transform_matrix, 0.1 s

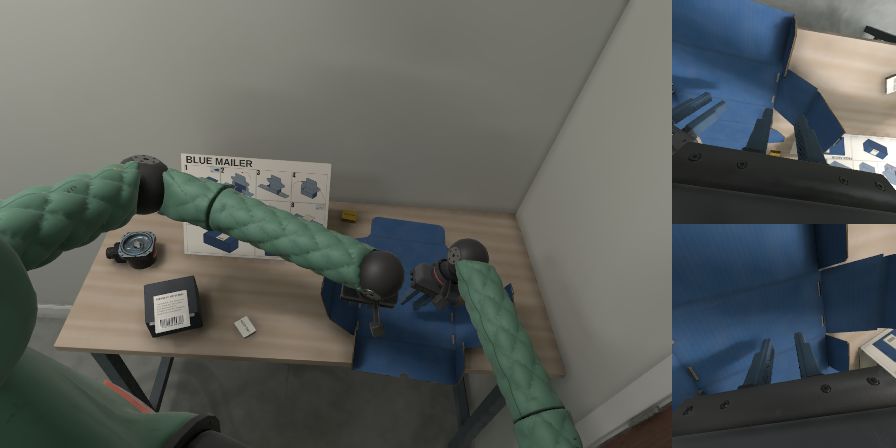R 716 -282 926, -14 41 -90, -21 88 43, 28. L 613 -179 1015, 28 16 -95, -25 96 8, 30. Base. Camera 65 -263 1882, 64 19 -75, 35 -93 7
right matrix: -0.968 -0.209 -0.138 0.716 -0.247 0.880 0.405 -0.282 0.037 0.427 -0.904 0.926; gripper: 0.028
left matrix: -0.927 -0.253 0.278 0.613 -0.216 0.964 0.155 -0.179 -0.307 0.084 -0.948 1.015; gripper: 0.030
base: 0.000 0.000 0.000

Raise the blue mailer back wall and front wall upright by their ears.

right matrix: -0.962 -0.216 -0.167 0.756 -0.251 0.940 0.231 -0.310 0.107 0.264 -0.959 0.941
left matrix: -0.852 -0.247 0.461 0.577 -0.204 0.969 0.141 -0.191 -0.482 0.026 -0.876 0.991
base: 0.000 0.000 -0.001
